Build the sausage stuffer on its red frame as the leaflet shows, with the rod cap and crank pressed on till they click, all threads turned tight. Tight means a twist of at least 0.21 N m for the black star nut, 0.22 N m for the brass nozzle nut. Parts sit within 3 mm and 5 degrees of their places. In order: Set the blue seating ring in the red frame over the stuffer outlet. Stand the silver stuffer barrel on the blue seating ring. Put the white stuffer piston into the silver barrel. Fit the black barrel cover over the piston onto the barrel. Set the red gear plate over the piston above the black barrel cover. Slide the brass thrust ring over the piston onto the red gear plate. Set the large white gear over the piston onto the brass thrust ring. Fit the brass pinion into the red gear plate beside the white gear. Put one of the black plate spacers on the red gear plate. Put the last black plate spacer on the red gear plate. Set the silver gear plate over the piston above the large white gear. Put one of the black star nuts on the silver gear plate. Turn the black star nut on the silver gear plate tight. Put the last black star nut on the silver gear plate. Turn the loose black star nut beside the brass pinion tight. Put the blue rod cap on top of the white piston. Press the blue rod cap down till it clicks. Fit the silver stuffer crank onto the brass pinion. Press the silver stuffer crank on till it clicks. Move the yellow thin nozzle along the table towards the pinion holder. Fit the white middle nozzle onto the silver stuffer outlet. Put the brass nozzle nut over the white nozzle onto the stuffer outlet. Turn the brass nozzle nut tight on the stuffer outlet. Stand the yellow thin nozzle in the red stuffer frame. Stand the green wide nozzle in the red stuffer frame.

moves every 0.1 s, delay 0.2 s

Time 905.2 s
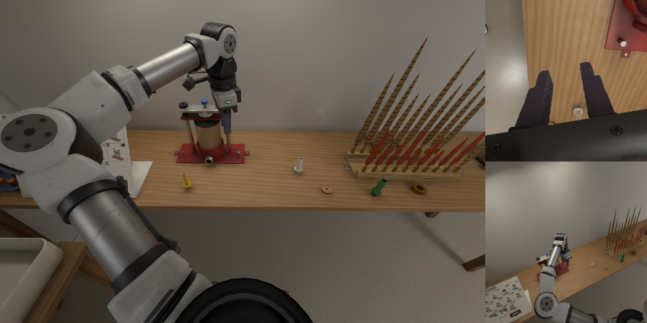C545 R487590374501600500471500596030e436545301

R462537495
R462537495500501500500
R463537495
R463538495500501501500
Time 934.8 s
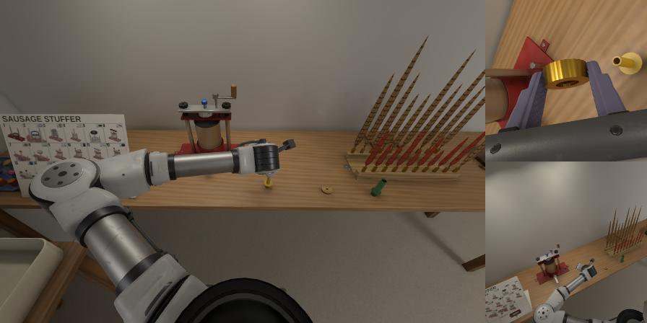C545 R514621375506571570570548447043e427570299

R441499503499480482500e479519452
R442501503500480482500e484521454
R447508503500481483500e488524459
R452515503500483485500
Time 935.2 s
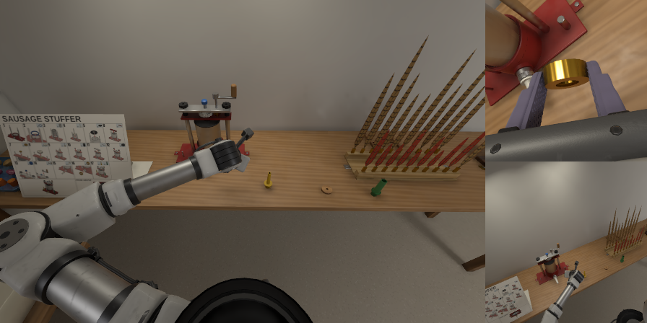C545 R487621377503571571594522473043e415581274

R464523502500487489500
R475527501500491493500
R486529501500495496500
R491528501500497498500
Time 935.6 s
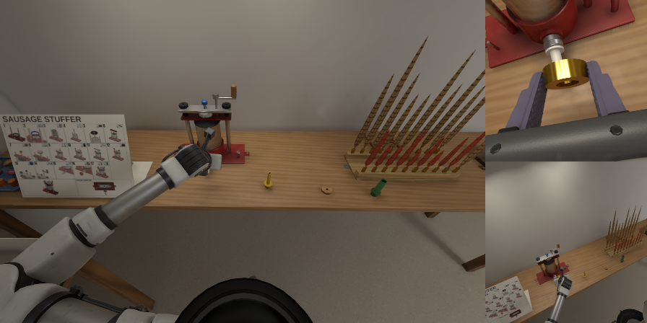C545 R470627378502570571600504493043e413590264

R496521501500499499500
R499513500
R500505499
hold
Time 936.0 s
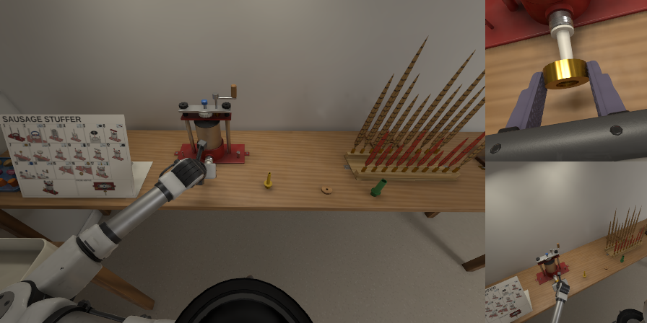C545 R466638378501570571600500499043e414599261

hold
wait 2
R501505500
R501511500
R501517501
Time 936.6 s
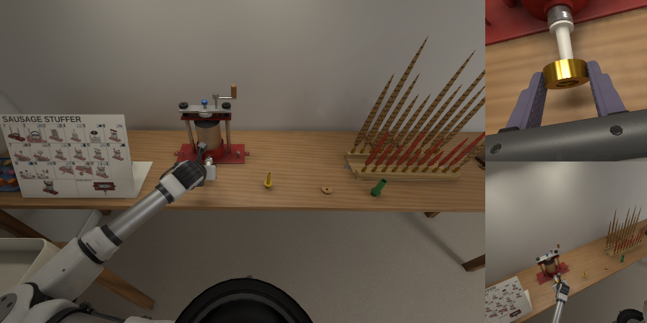C545 R466640378501570571600500499043e414600261

R500520502
R500515507e501505504
R500506512e501499511
R500501516
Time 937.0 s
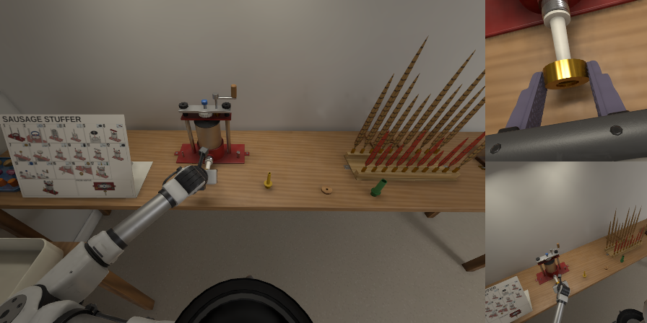C545 R466646378501570571600500498043e415604260

R500500517
R501499519
R501498520
R500499516
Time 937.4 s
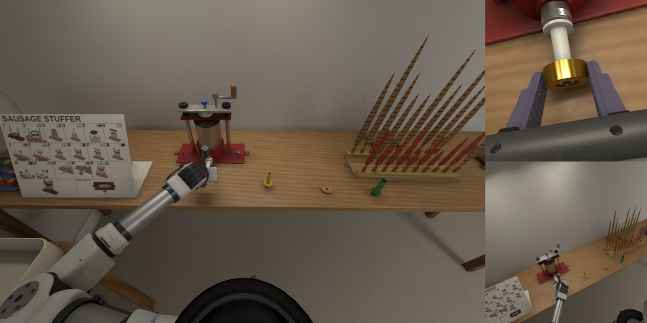C545 R466648384501571571600500498043e416603266

R500499510
R500499504
hold
hold
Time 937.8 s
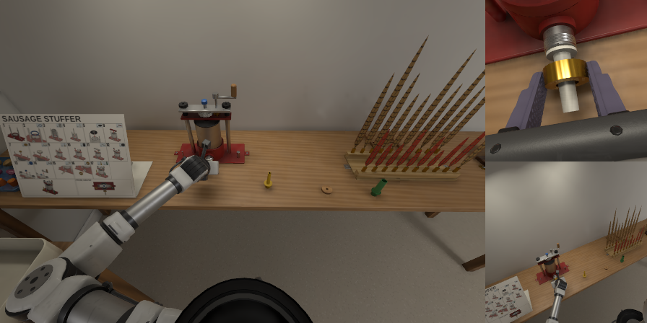C545 R466647391501570571600500498043e417603272

R500500500
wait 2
R500499503
R500499507
R500499509
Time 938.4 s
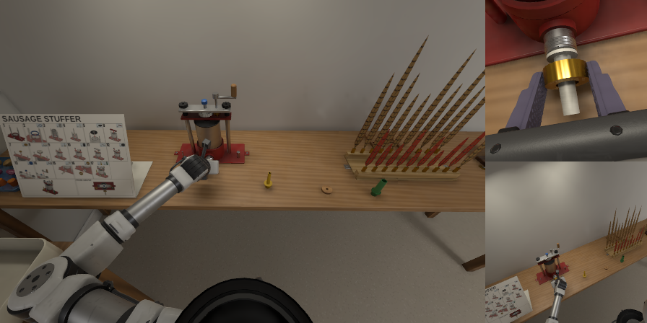C545 R466647391501570571600500499043e417603272

R500500509
R500500508
R500500507
R500500505
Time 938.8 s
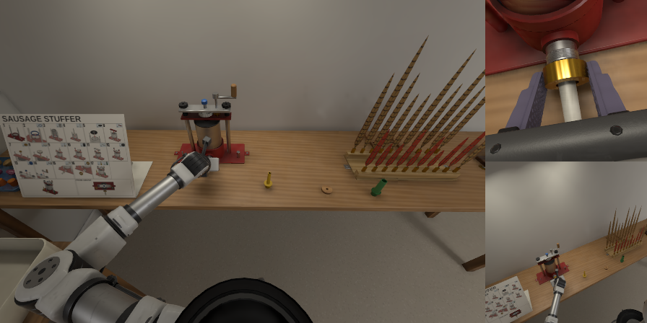C545 R466647395501570571600500498043e418603276

hold
R500500500500501500500
hold
hold
R501500499500501511500
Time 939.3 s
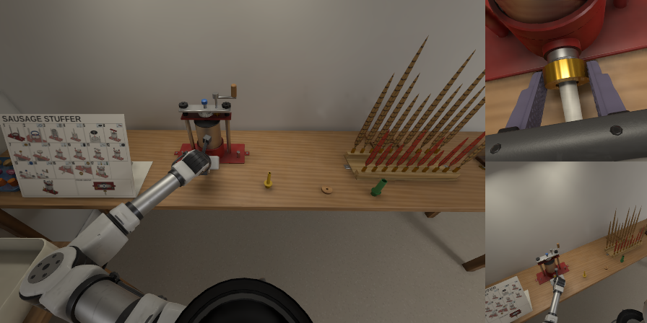C545 R466647397501570571600500499043e419602277

R501500499500501524500
R501501499500501533500e508481530
R501500499500501535500
R501500499500500533500
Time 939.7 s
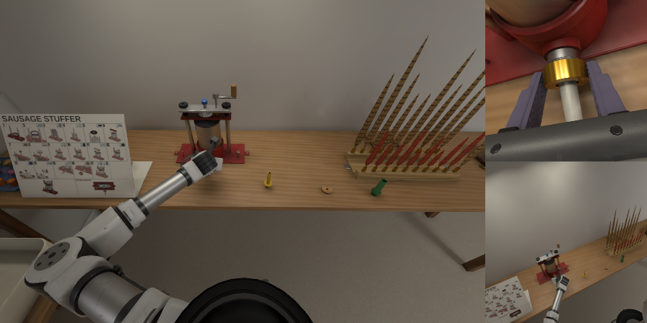C545 R466647397481567571596529499043e420598284

R502500499500500529500
R502500499500500517500
R502500499500500506500
hold
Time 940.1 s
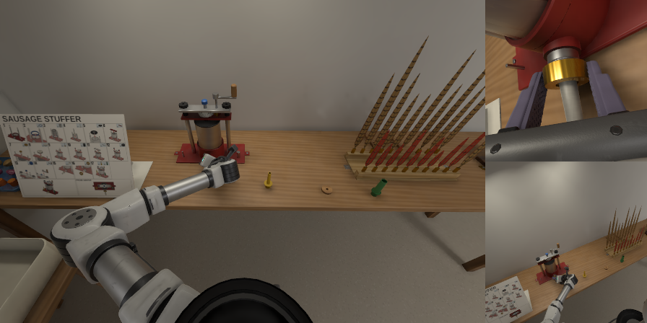C545 R466647397456554572577564499043e425593295

hold
R502501499500500500510
R502501499500500500509
hold
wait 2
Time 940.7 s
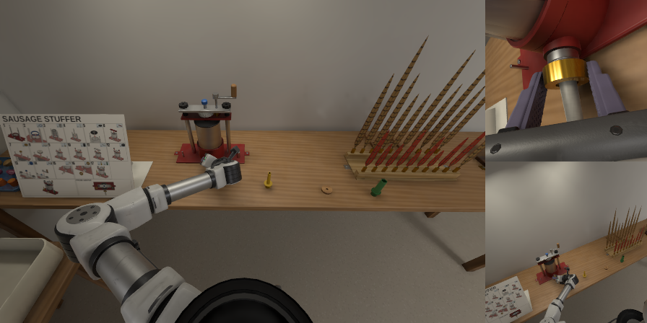C545 R466647397456554572576565499051e426594295

hold
R500499501500500493500
R499499501499500481500
R498500500499500469500e485510469
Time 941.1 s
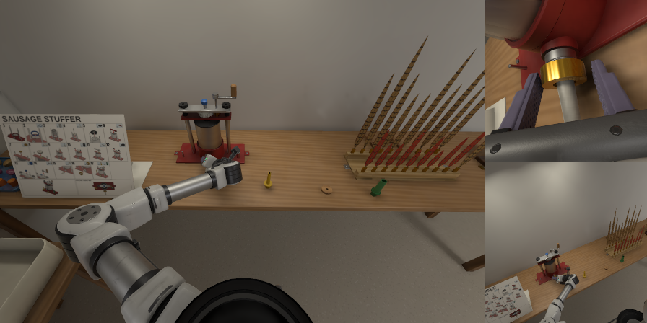C545 R466647396456554572576564499052e426594295

R499500501499500460500
R501500501499500455500
R501500501500501452500
R501500501500501451500
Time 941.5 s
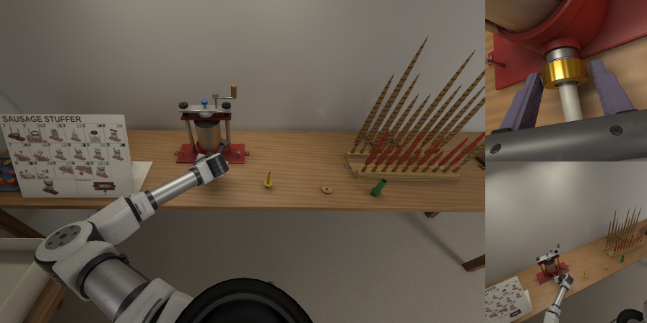C545 R466647397486569571598522498052e420600281

R500500501500501452500
R500499500500500457500
R499499500500500462500
R500499500500501473460
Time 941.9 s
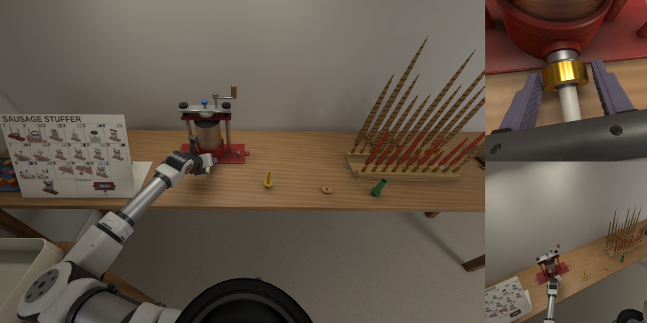C545 R467647397528566570592462498052e419608270

R500500500500501487460
R501500500500500496460
hold
R500501500500500500490
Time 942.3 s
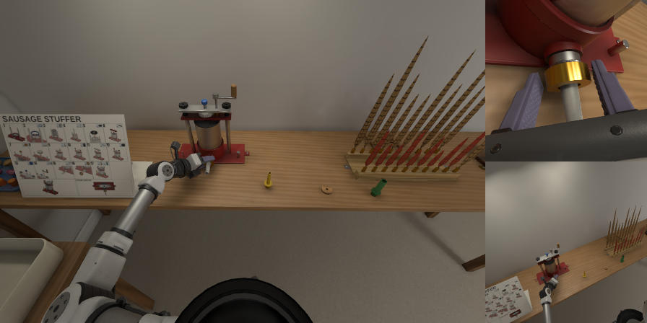C545 R466647397551550570571429498046e423620266

R500501499500500501490
R500501499499500501490
hold
hold
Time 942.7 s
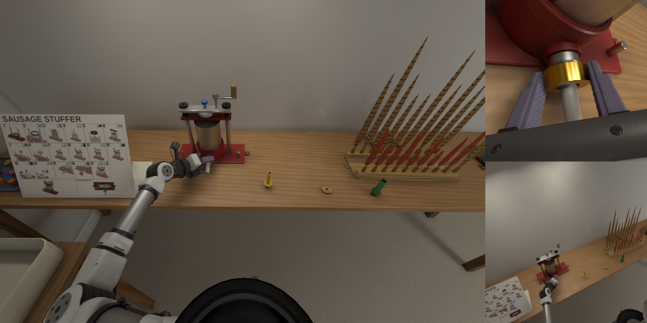C545 R466646397551549570571429498044e422619266

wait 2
R500501500500500511500
R501502500500500523500
R501502500499500532500
R501502499499500535500e491464517
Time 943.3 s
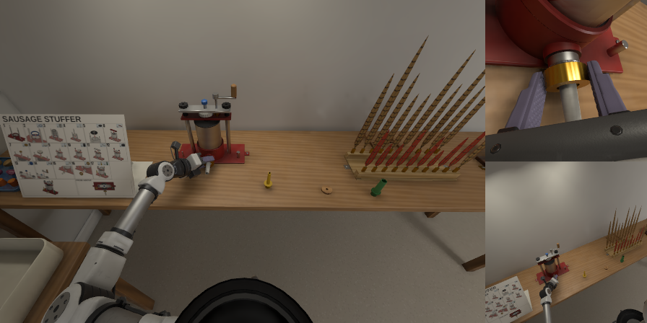C545 R466646397546554570578437498044e420613268

R501503499500500539500
R501502500500500541500
R501502500500500543500
R500502500500499542500
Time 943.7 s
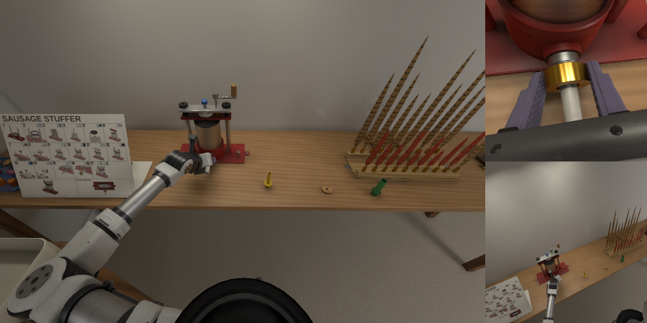C545 R466646397512570571599485498044e418599276

R500502500500499540500
R500502500500499537500e517481539
R500502500500500533500
R500502500500500527500e518482532
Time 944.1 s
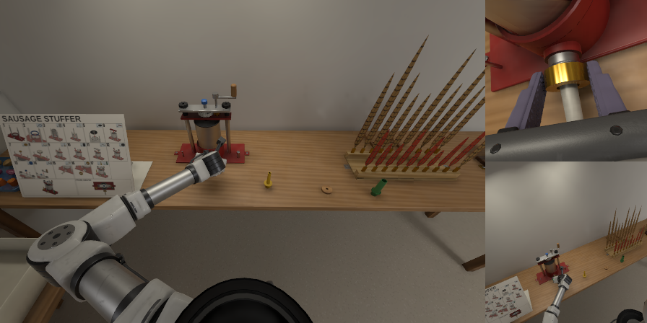C545 R466646397470563572590544499044e423591292

R500501500500499516500
hold
hold
R500501499500500500500
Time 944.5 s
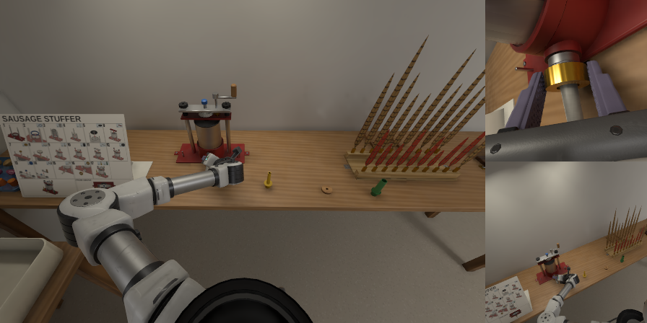C545 R466646397451550572571571499044e428586300

hold
R500501499500500500510
R500501500500500500508
hold
hold
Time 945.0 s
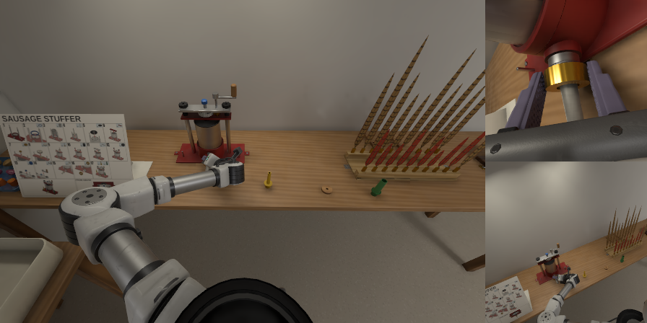C545 R466646397452550572571571499046e428586300

R501500500500500498500
R501500500500500489500
R500500500499500477500
R499500500499500468500
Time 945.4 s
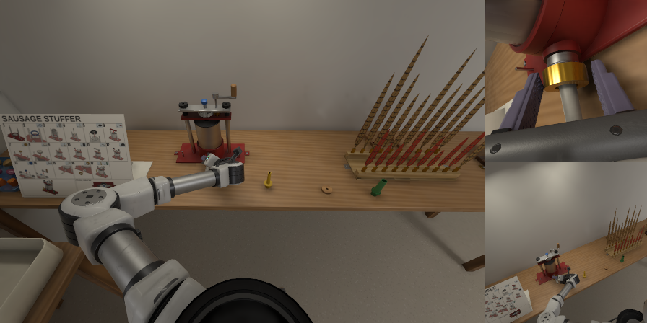C545 R466646397455553572575566499052e427587299

R500500500499500463500e481512463
R501501500500501458500
R501500500500501455500
R500500499499501454500
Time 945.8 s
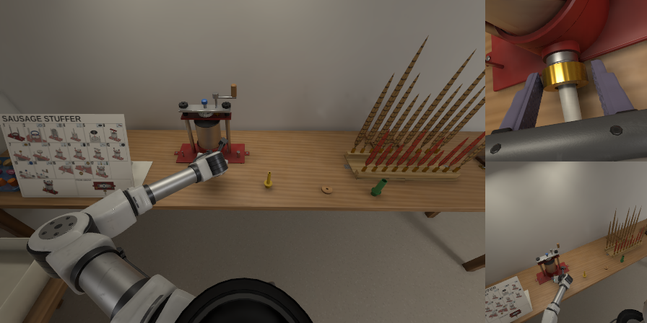C545 R466647397481568571596528499052e421591288

R500500500499501455500
R500500500500500457500
R500499500500500459500
R500499500500500464500
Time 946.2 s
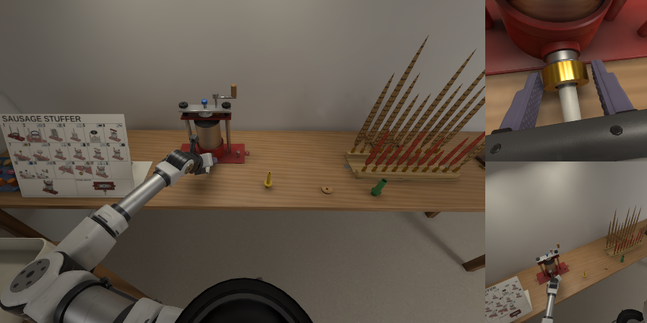C545 R466647397532564570590457499052e417602271

R500499500500501470460
R501500499500501482460
R501500499500500493460
R501499500500500499460
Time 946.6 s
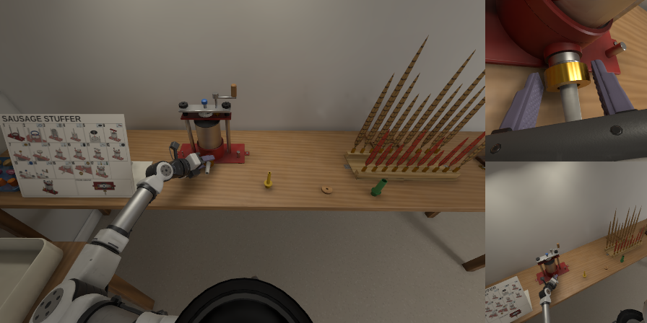C545 R466646397555546570565424499050e422618266

R501500500500500500490
R501500500500500500490
R500500500500500500490
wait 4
R501500500500500513500
R501501500500500526500e484457509
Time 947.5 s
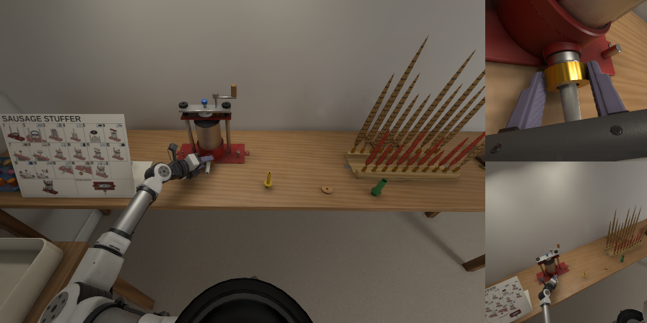C545 R466646397555545570564423499043e422618266

R501502500500500535500
R501502500500500539500e491451520
R502503500500500543500
R501503500500500546500
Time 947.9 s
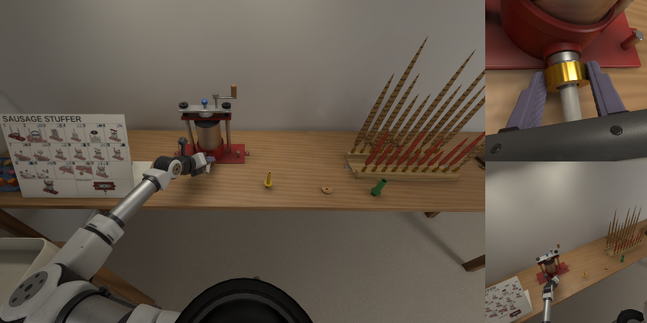C545 R466646398534562571588453499043e417603269

R501503500500500547500
R501502500500500546500e516477544
R500502500500499544500
R500501500500499542500
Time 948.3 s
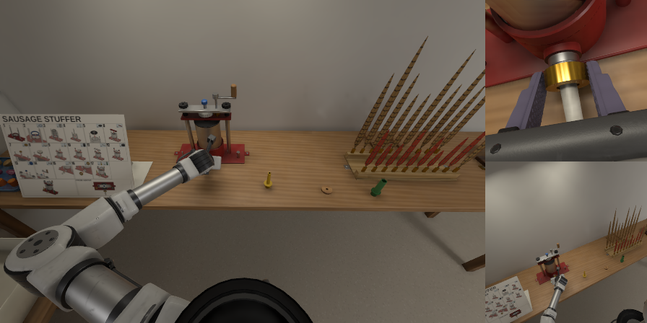C545 R466646397483568572596527498043e420588286

R500501500500499537500
R500501500500499530500e526486537
R500501500500499518500
hold
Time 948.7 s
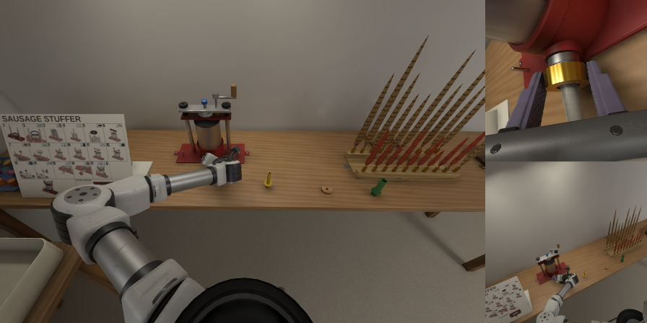C545 R466646397450548572569573499043e429582303

hold
R500501500500499500510
R500501500500499500509
hold
hold
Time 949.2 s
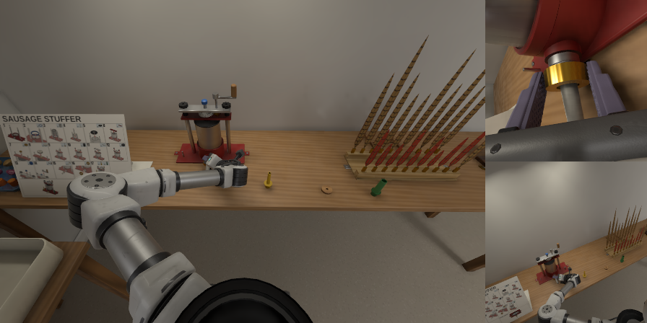C545 R466646397447545572564577499043e431580305

R500500500
hold
R500500500500500498500
R500500500500500488500
R500500500500500476500
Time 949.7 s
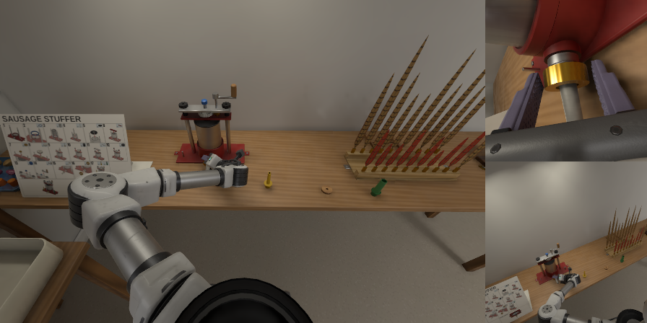C545 R466646397447545572564577499052e431581305

R499500500500500466500e475505464
R500501500499501460500
R501501500499501456500
R501500500499501454500
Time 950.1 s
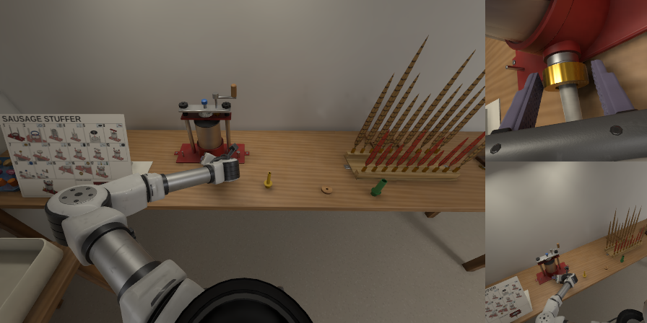C545 R466646397467562571588548499052e422583292

R501500500500501453500e485518459
R501500500500501453500
R500500500500500455500e496531470
R498499500500500457500e504552474
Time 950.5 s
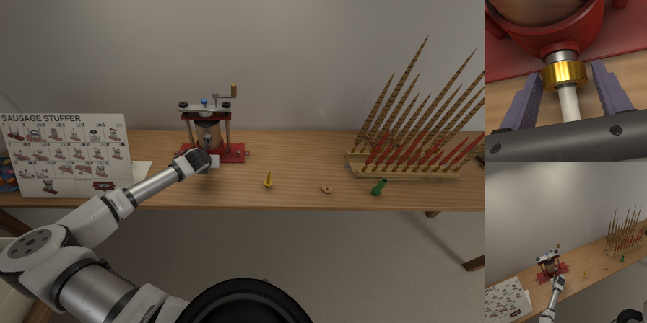C545 R467647397513570570599484498052e416591275

R499499500500501462500
R500499500500501468460
R501499500500501480460
R501500500500500492460
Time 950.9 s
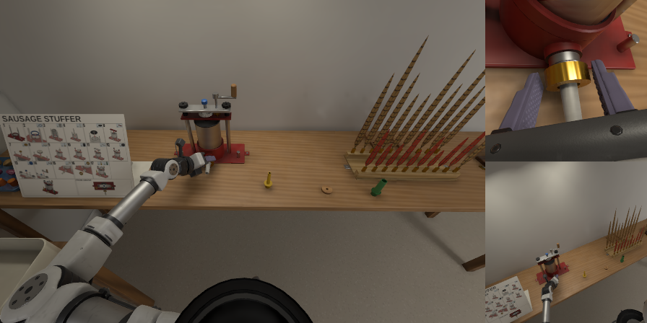C545 R466646397549552570573432499052e419612267

hold
R501500499500500500460
R501500499500500500490
R501500499500500501490
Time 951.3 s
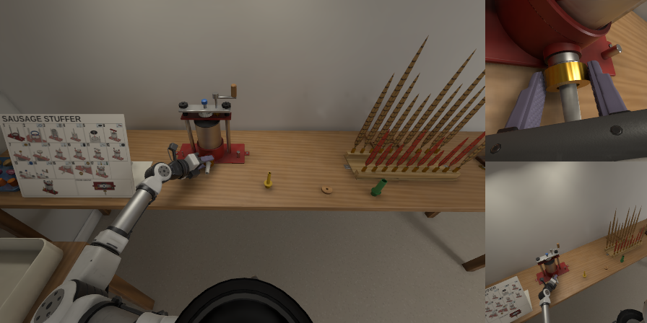C545 R466646398555545570564423499044e421616266

R501500500500500511490e493482504
R501501500500500523500
R502502500500500533500e485439518
R502502499499501538500e491442522
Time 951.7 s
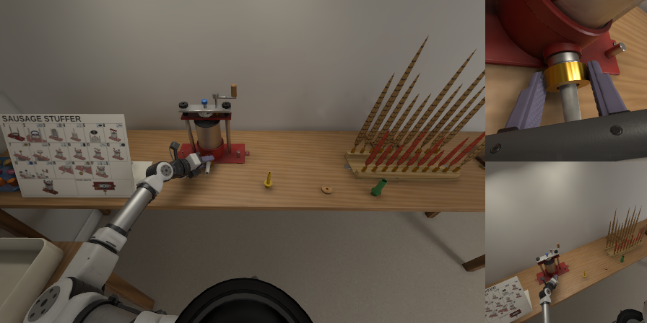C545 R466646398550550571572430499044e420613266

R502503499499501541500
R502503499500500543500
R502503500500500545500
R501502500500500546500
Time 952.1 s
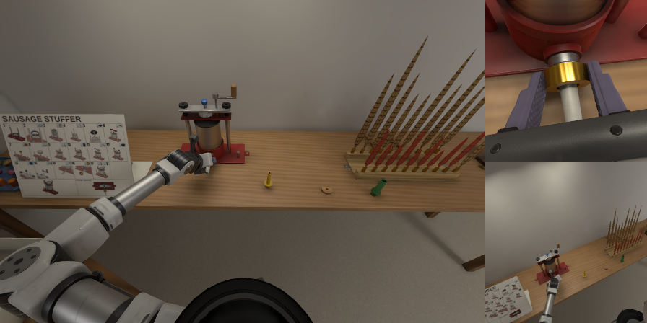C545 R466646397509570571599488499044e416589278

R501502500500500545500e521480546
R500501500500500543500
R500501500500499538500
R500501500500499533500
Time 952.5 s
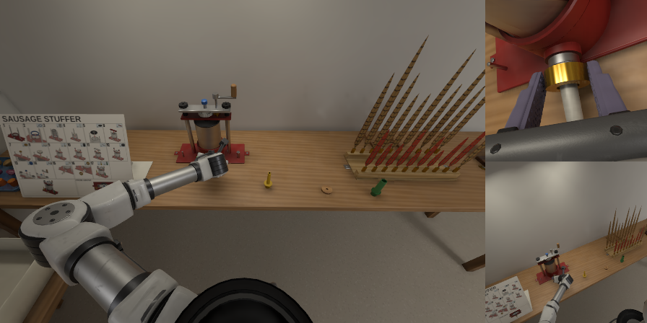C545 R466646397465560572586551499044e424582295

R500500500500499522500
hold
R500500499500500502500
hold
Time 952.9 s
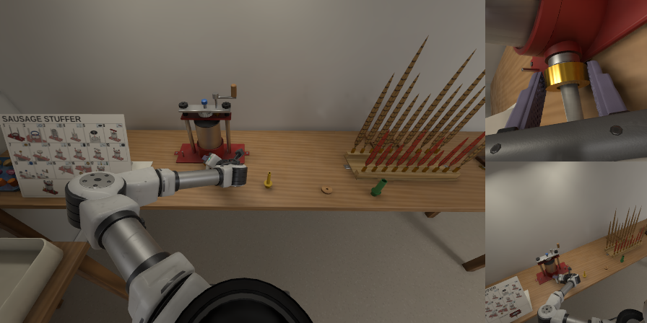C545 R466646397447545572565576499044e431580305

R500500499500499500510
R500500500500499500508
hold
hold
R500500499500500500500
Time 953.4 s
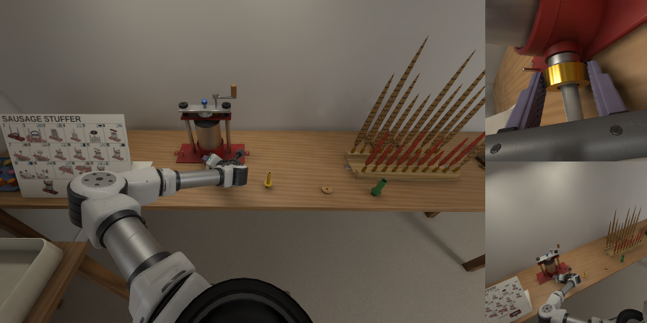C545 R466646398447545572565576499044e431580305

hold
R500500500
R500500501500500492500
R500501501500500479500
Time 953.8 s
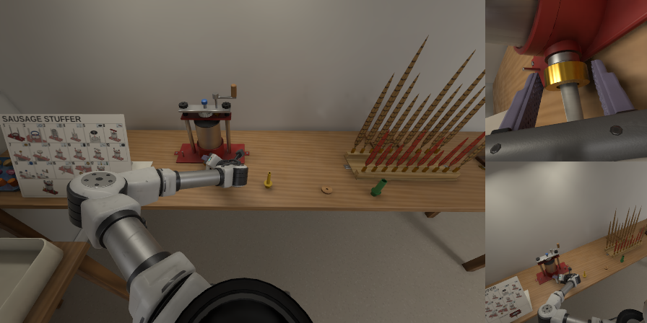C545 R466646397447545572564576499052e431580305

R500500500499500468500e476506466
R500500500499500462500
R501501500500500458500e476514457
R501503500500501454500
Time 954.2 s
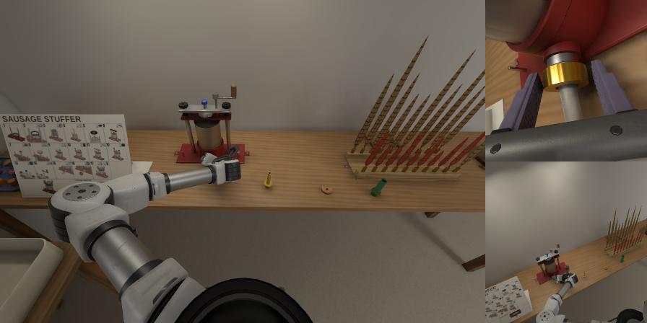C545 R466647397461558571582557499052e426582298

R501501500499501452500
R500498500499501451500
R500499500500501454500e495533468
R499499500500500457500e501545472
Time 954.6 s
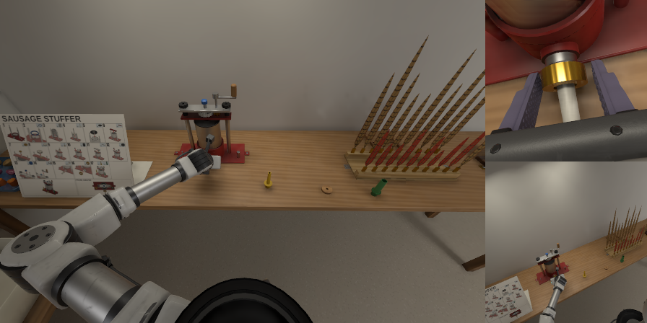C545 R467647397503571570600497499052e417589280

R499499500500500461500
R499498500501500466460
R500499500501501476460
R501500500500501489460
